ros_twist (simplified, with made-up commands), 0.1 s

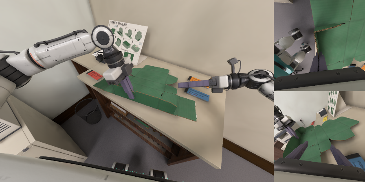R 532 -177 105, 19 88 -44, 65 -45 -61, 100. L 420 77 109, -9 -32 -94, 96 -27 0, 2. Base. Camera 148 12 449, 66 10 -74, 15 -99 0

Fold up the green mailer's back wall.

right_twist: {linear: {x: -0.010, y: -0.038, z: -0.185}, angular: {x: 0.15, y: 0.03, z: -0.03}}
right_gripper: {position: 0.100}
left_twist: {linear: {x: -0.003, y: -0.008, z: 0.010}, angular: {x: 0.00, y: 0.00, z: 0.00}}
left_gripper: {position: 0.000}
cmd_vel: {linear: {x: 0.000, y: 0.000}, angular: {z: 0.00}}
